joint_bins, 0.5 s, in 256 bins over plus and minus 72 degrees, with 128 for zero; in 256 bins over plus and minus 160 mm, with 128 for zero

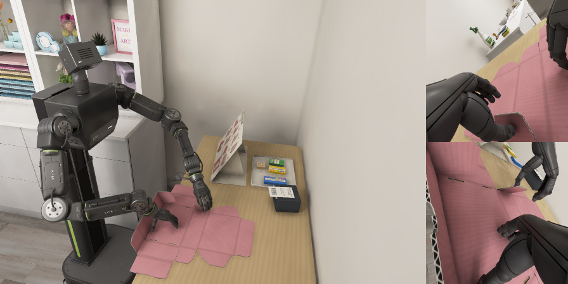R joints 18 38 -33 100 43 -58 -10, 497 -183 16, 2 -6 -100, 76 65 -2, 81, tips 13 -11 103, 18 89 104, 4 90 105, -11 90 102, -23 88 86. L joints 68 12 -96 61 63 -19 9, 629 -62 64, 22 -15 -96, -59 76 -26, 48, tips 13 -10 104, 18 -70 106, 4 -70 105, -11 -71 102, -23 -73 92. Torso joints 771. Base. Camera 945 -1017 979, -24 83 -50, 96 29 3

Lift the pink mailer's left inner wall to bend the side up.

128 128 128 128 128 128 128 255 128 128 128 128 128 128 128 128 128 128 128 128 128 128 128 116 166 144 172 97 128 148 156 126 130 128 128 128 128 128 128 128 128 128 128 128 128 128 128 128 128 128
